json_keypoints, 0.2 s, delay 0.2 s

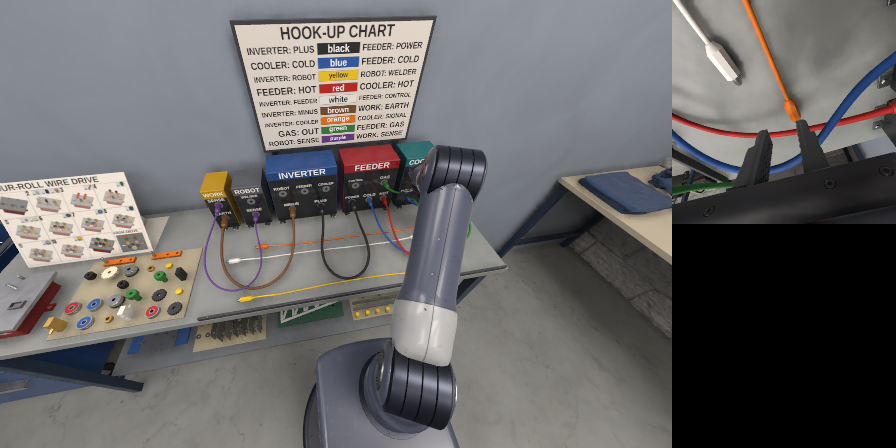R 577 -315 84, -3 -43 -90, 100 -6 -1, 29. Base. Head -8 48. Camera 20 142 718, 66 -9 -74, -14 -99 0
{"arm": {"points": [580.7, -263.5, 192.0, 552.6, -313.4, 83.7, 601.6, -316.1, 83.4]}, "base": [0.0, 0.0, 0.000], "head": [-0.140, 0.837]}

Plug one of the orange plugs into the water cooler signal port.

{"arm": {"points": [578.5, -245.2, 197.2, 551.9, -293.6, 87.8, 600.9, -295.9, 87.9]}}
